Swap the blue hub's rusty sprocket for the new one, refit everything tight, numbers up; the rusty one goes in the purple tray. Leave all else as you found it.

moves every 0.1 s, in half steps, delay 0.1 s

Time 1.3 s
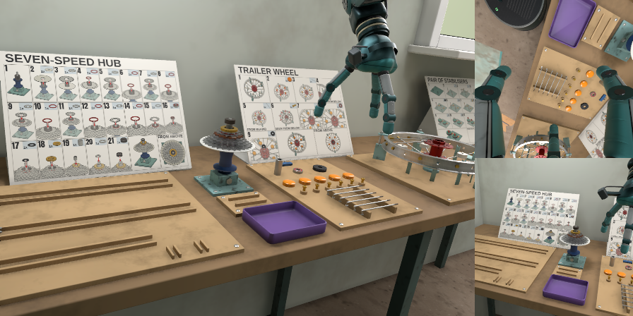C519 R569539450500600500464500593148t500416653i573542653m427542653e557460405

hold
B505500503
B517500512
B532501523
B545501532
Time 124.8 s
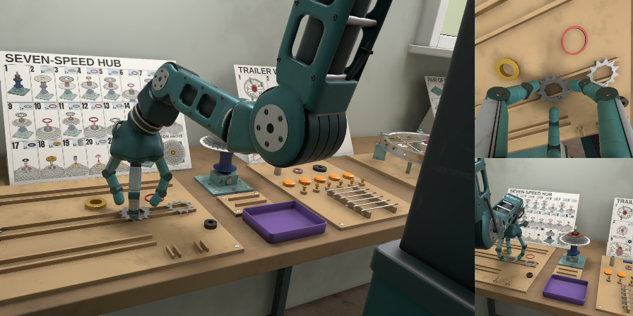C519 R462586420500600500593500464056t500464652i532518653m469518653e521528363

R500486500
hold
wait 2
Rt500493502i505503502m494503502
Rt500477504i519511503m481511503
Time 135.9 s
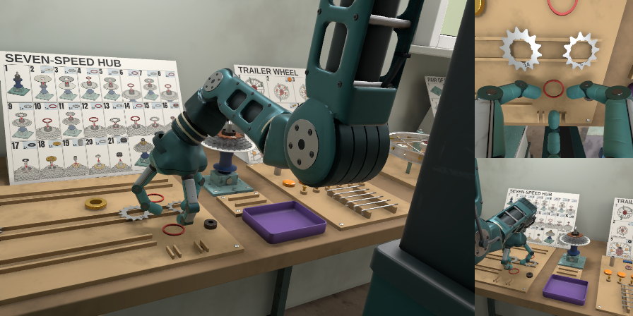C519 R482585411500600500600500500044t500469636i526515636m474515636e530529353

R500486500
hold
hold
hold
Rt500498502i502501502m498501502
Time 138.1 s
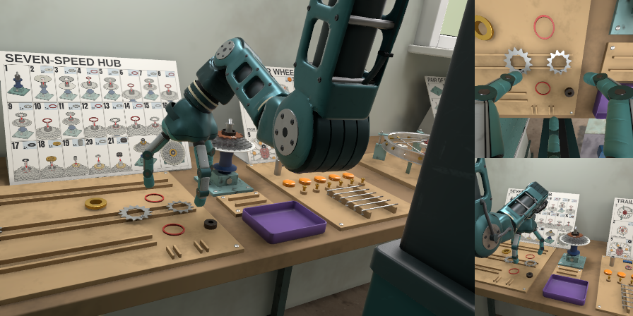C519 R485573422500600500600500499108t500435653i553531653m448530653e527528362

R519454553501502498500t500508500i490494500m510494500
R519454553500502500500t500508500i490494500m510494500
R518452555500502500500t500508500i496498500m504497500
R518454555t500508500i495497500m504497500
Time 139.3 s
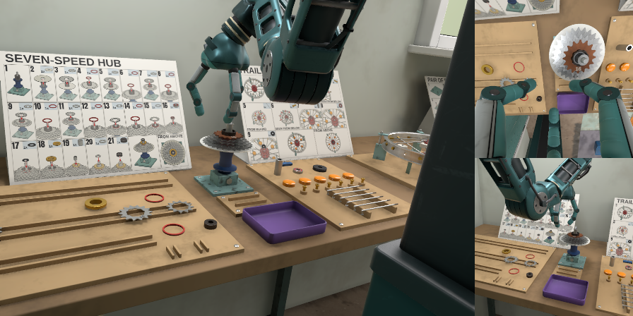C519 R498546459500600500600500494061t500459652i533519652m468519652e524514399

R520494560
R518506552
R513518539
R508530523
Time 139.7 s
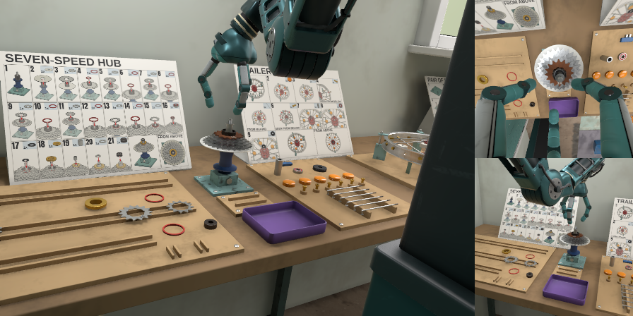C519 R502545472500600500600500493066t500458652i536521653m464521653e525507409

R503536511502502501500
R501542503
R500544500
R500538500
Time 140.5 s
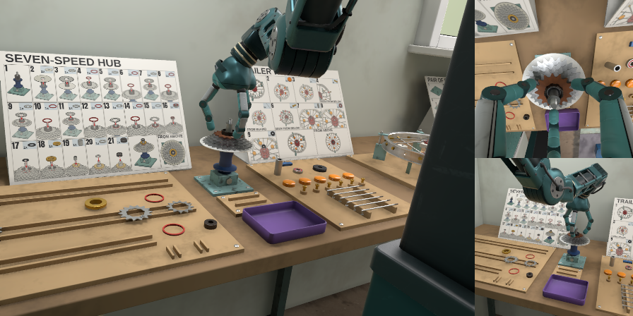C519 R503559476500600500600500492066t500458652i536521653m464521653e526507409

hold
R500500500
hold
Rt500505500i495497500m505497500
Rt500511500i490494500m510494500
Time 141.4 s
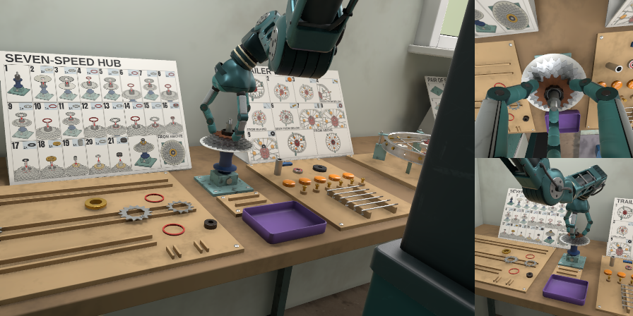C519 R503560476500600501600500492059t500462653i533519653m467519653e526507408

Rt500507499i492496498m508495498
Ri492495498m508495498
Rt500506499i491495498m509495498
Ri490494497m510494497
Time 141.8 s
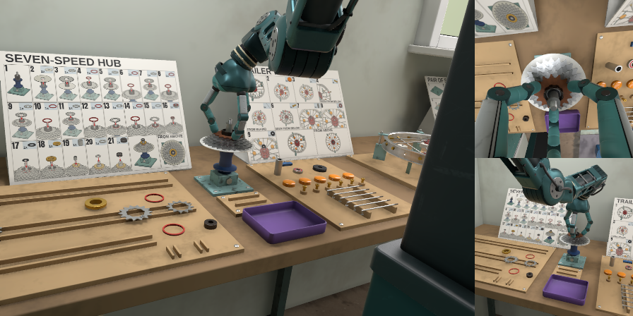C519 R503560476500600501600500492052t500467651i530517652m470517652e526507408

Rt500506499i489493497m512493497
R498504499t500507498i487493496m513493496
R498502499t500508498i487492496m514492496
R498494499
R498484499
R498472499
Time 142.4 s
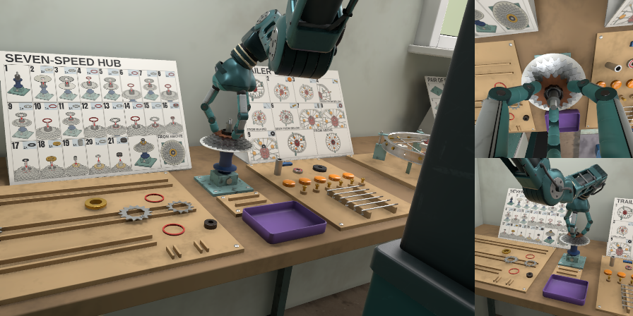C519 R503559476500600500600500492051t500467652i530517652m470517652e526507408

R498460499
R498454499
R500452500
R502458501
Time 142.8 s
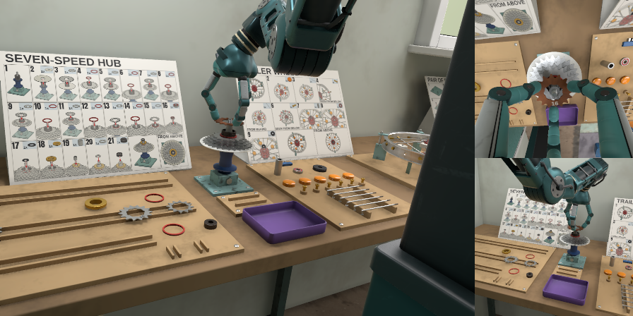C519 R503551475500600500600500492051t500467652i530517652m470517652e526506409

R502468501
R500480500
hold
hold
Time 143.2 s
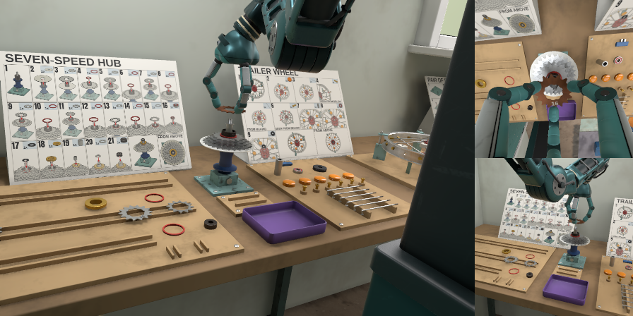C519 R503545476500600500600500492051t500467652i530517652m470517652e526505410

hold
hold
R505500496500504500500
R509498487500508500500
R518500475500516500500
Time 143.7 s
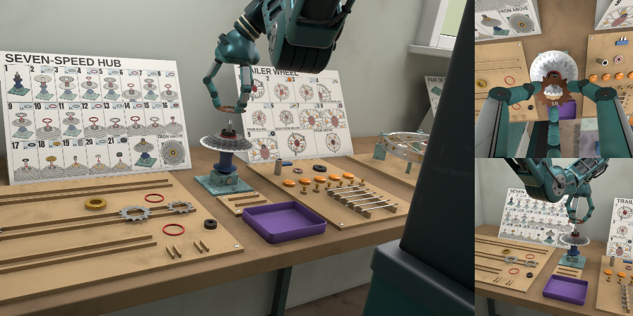C519 R503545475500600500599500490051t500467652i530517652m470517652e526505410

R524500467500524500500
R530502457500530500500
R534506453498534499500
R535510451498534499500
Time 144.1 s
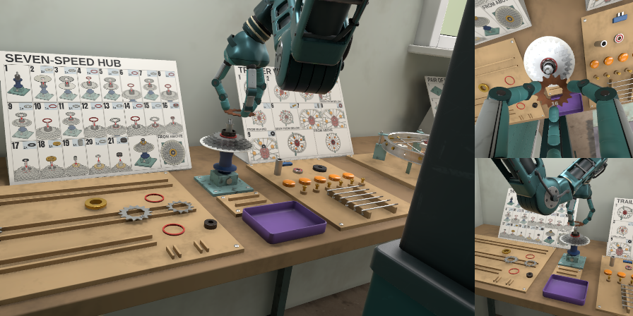C519 R509545467500600501596500471051t500467652i530517652m470517652e528512403

R534512453500534500500
R534516453500536500500
R535520451500536500500
R535526451498534499500
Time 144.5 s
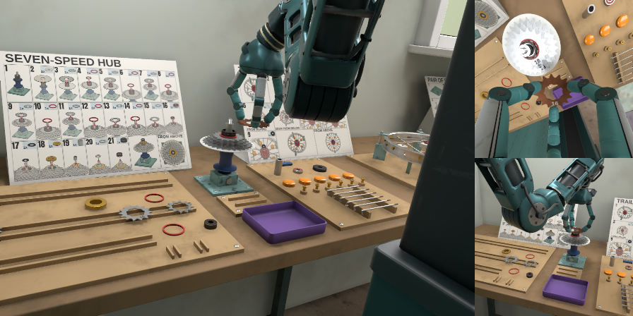C519 R517548457500600500585500447051t500467652i530517652m470517652e531520390

R535532451498534499500
R534538453500536500500
R534544453500536500500
R535552451501534498500
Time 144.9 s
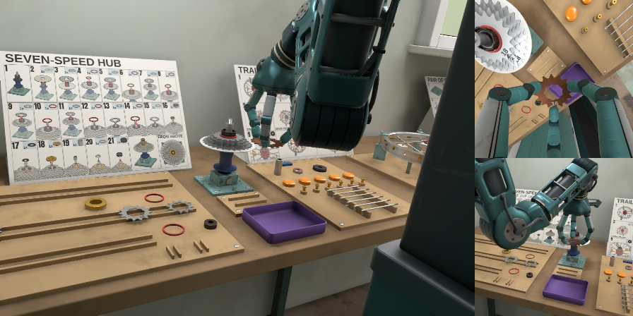C519 R524555446499600500568501427051t500467652i530517652m470517652e532525376

R535558451499534497500
R534564453498534499500
R533564454500534500500
R530558460500530500500
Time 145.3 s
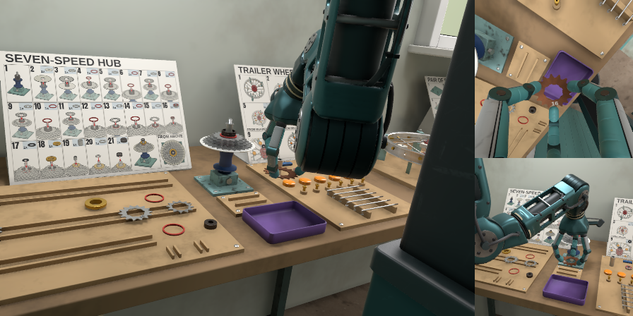C519 R532568436500600500547500412051t500467652i530517652m470517652e532528360

R525548466501524498500
R517534477501516498500
R509520487501510498500
R504508493
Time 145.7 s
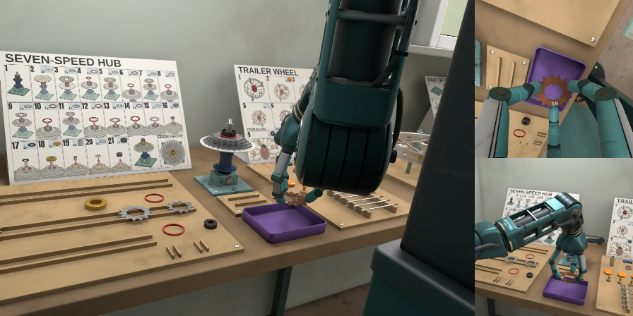C519 R537577429500600500532500405051t500467652i530517652m470517652e531529349

R501502498
hold
hold
R498502499500496500500
R498504499500490500500
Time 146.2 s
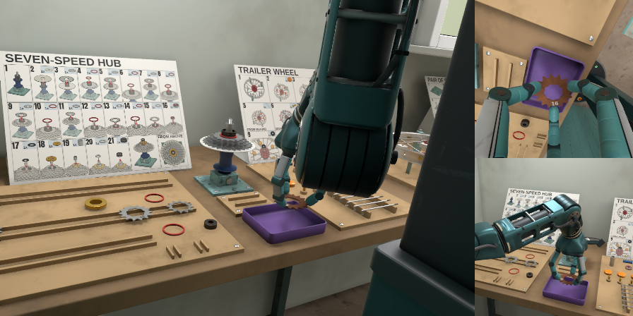C519 R537578429500600500531500405051t500467652i530517652m470517652e530529348

R496508498500480500500
R495512497499472502500
R493516496499468502500
R493516496500466500500
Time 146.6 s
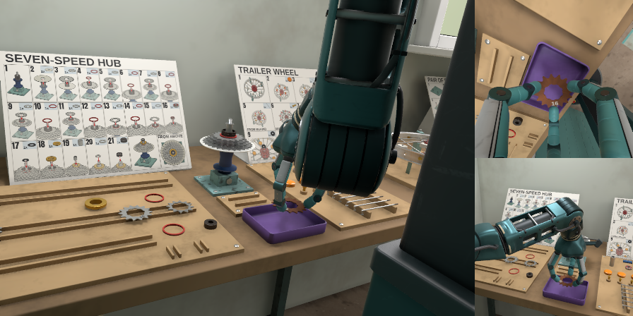C519 R536580428500600500546500411051t500467652i530517652m470517652e530529348

R495520497500466500500
R495524497500470500500
R497534496500482500500
R499540497500492500500
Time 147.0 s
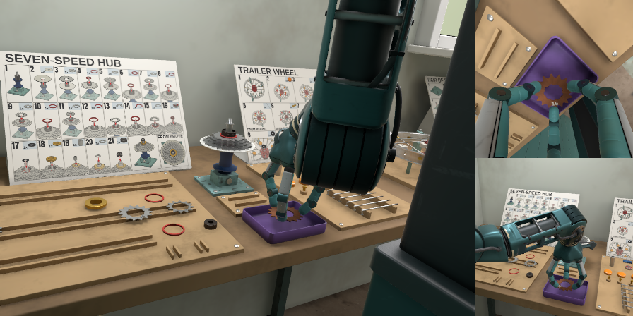C519 R535585428500600500565500424051t500467652i530517652m470517652e531529350

R500534500
R500524500
R500512500t500505499i491495497m510494497
Rt500499500i498499499m503499499
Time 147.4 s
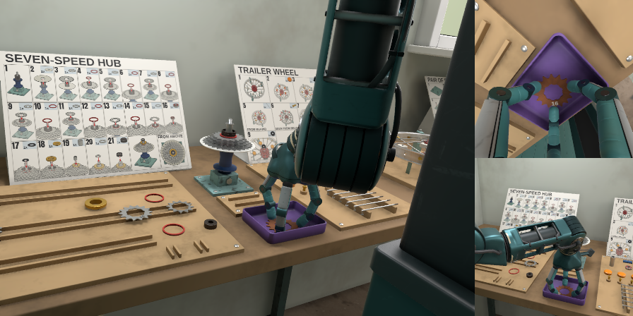C519 R535591428500600500567500426051t500467652i530517652m470517652e531529351

Rt500495500i503501500m498501500
Ri503502500m497502500
Rt500495501i504502501m496502501
Rt500496501m496502501
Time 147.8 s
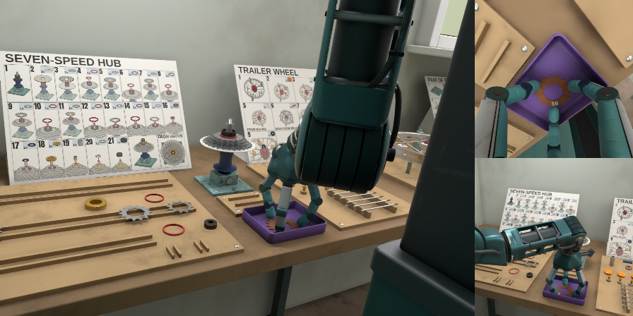C519 R535591428500600500567500426055t500463652i531518652m469518652e531529351

Rt500499500i503502501m496502501
Ri503502501m496502501
Rt500501500i504502501
Rm496502501
R499502497
R499492497
R499474497m497502501
R498448499i499500500m501500500
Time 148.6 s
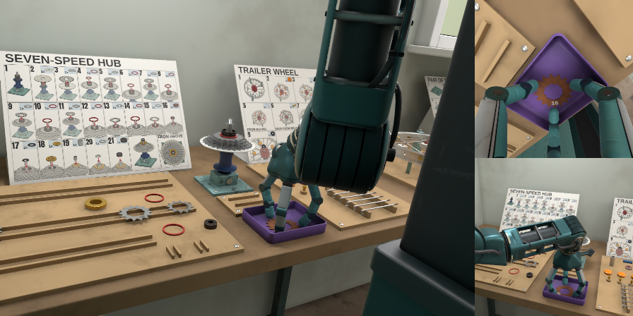C519 R535591427500600500567500426062t500462652i534520653m465520653e531529350

R492430498500498500500t500496500i502501500m499501500
R472442492500490500500t500495500
R451464485500484500500
R425486479499478502500
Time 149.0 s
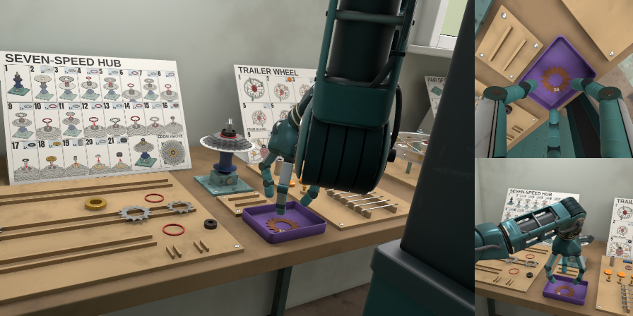C519 R532578427500600501569500428066t500459652i536521653m464521653e531529350

R408496474499472502500
R400502472500468500500
R396504470500466500500
R396504470499468502500
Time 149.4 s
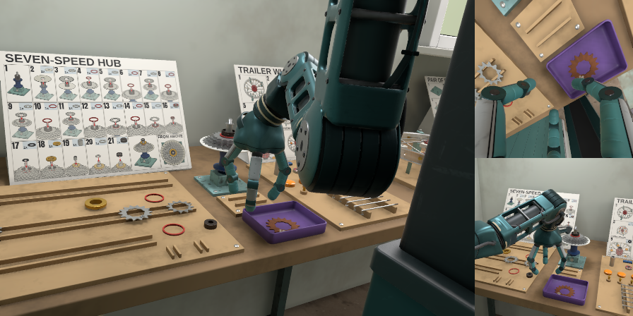C519 R514577422501600500582500443068t500457652i537521653m464521653e531529346

R396502470499468502500
R396502470499468502500
R396504470499468502500
R397504472499466502500
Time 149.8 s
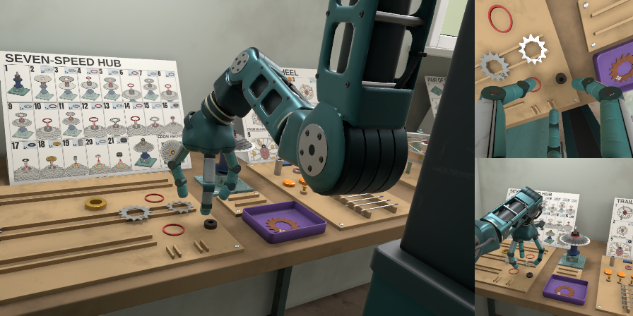C519 R491577415501600500593499464068t500457652i537521653m464521653e532529348

R395502472499466502500
R395502472500468504500
R395502472500468504500
R395502472499468502500
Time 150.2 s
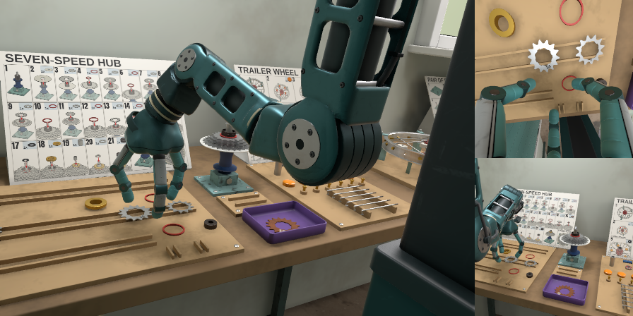C519 R472578409501600500599499485068t500457652i537521653m464521653e528529355

R396502470499468502500
R396502470499466502500
R395502472499466502500
R395502472499468502500
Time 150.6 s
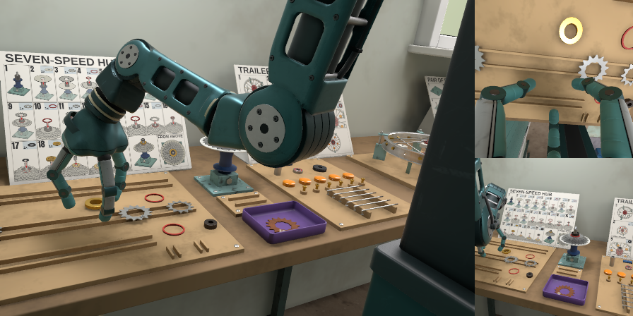C519 R447579402501600500599499513068t500457652i537521653m464521653e516527363

R395502472499468502500
R398502471499468502500
R400500472499468502500
R411500476499472502500
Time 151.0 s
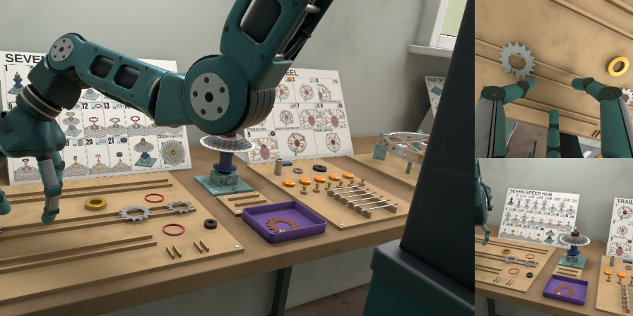C519 R425579395501600500593499536068t500457652i537521653m464521653e498520369

R427500479499478502500
R448500486501484503500
R468500492501490503500
R487500495
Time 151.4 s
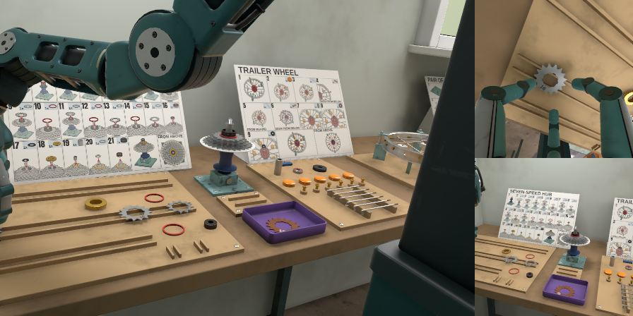C519 R408579391501600500585499552068t500457652i537521653m464521653e483511373

hold
hold
R499510502
R499522502
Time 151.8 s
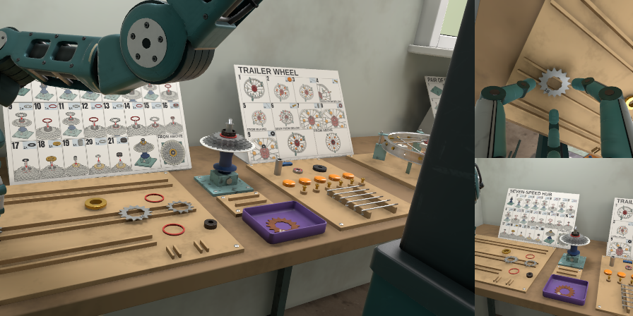C519 R407579390500600500585500553068t500457652i537521653m464521653e481509373

R499532502
R499538502
R499532502
R500520500
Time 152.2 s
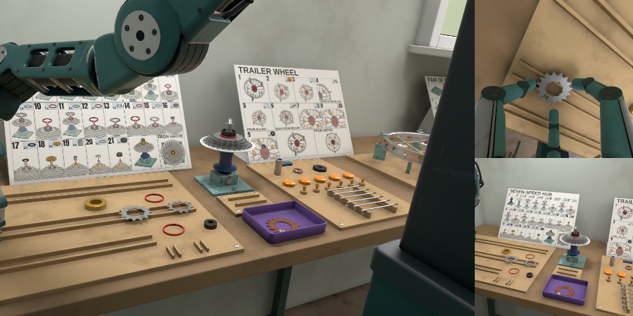C519 R406585390500600500585500553068t500457652i537521653m464521653e478507374

R500508500
hold
hold
Rt500502501i497498500m503498500
Rt500508501i492495500m508496500
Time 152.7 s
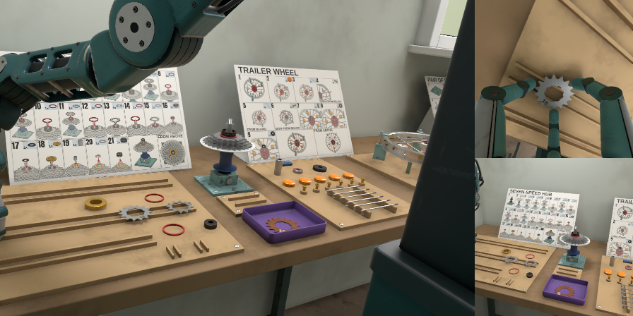C519 R406588390500600500585500553068t500457652i537521653m464521653e477506375

Rt500512500i489494500m511494500
Rt500501499i498499499m502499499
Rt500503498i494497497m507496497
Rt500508498i489494497m511493497
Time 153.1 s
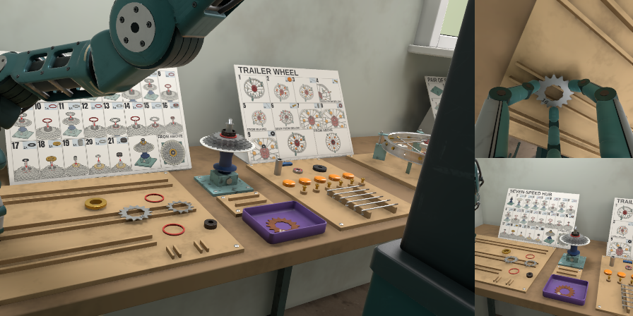C519 R406588390500600500585500553055t500465653i531518653m468518653e477506375

R500504500t500510498i489494497m511493497
Rt500508498i488493497m512493497
Rt500508498i487493496m513493496
R500502500t500509498i486492496m514492496
R500498500t500510497i485491495m515491495
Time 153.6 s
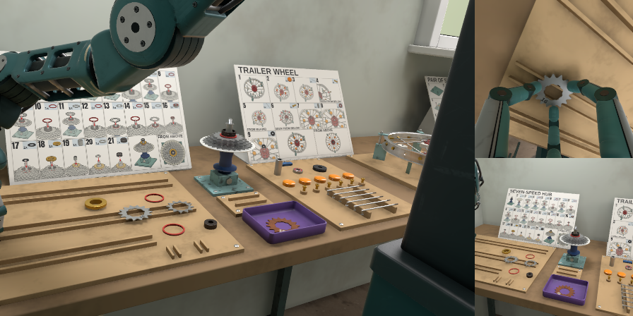C519 R406588390500600500585500553050t500468652i529517652m471517652e477506375

R500488500
R500474500
R500468500
R501470498
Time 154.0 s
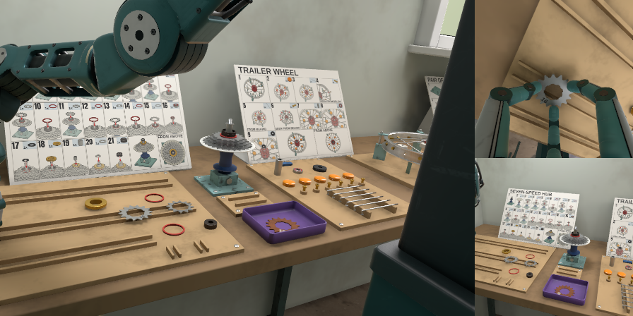C519 R406585390500600500585500553050t500468652i529517653m471517653e479507374

R500480500
hold
hold
R509496509
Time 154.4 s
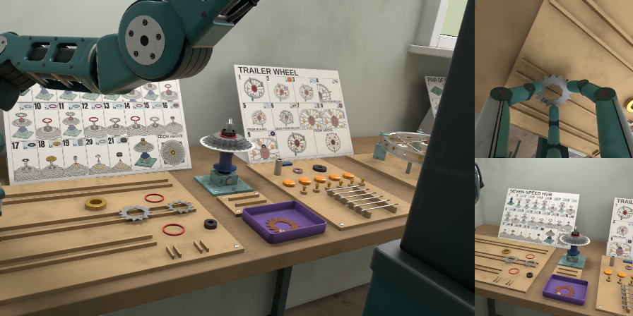C519 R406581390500600500585500553050t500468652i529517653m471517653e480509374

R520488517500502500500
R539478532500506500500
R554470547500508500500
R567464558500508500500
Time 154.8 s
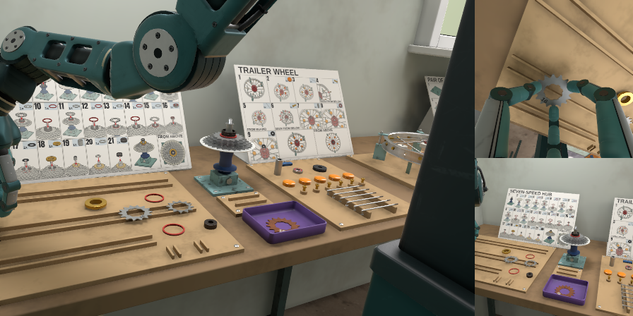C519 R412578395500600500586500551050t500468652i529517653m471517653e484511374

R571462563498510499500
R573460563499510497500
R572460565501510498500
R572460565501512498500
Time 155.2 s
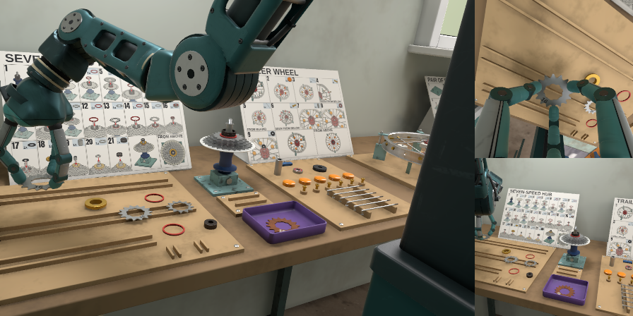C519 R427569409500600500589500545050t500468652i529517653m471517653e495517377

R575460564499512497500
R575460564498510499500
R573462563500510500500
R572460565501510498500
